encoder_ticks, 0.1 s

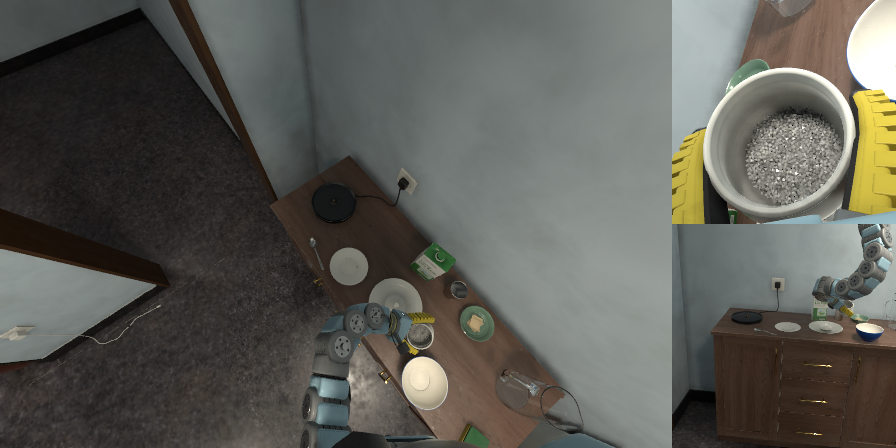R joints 36 -9 -13 28 -83 -31 -54, 82 -238 147, -68 -54 -49, -38 84 -39, 84. Torso joints 516. Base. Camera 265 -33 1039, 29 -22 -93, -60 -80 0
2453,1945,1902,2366,1107,1698,1436,84,516,0,0,2048

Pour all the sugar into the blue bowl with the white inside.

2481,1926,1907,2374,1108,1704,1540,74,516,0,0,2048
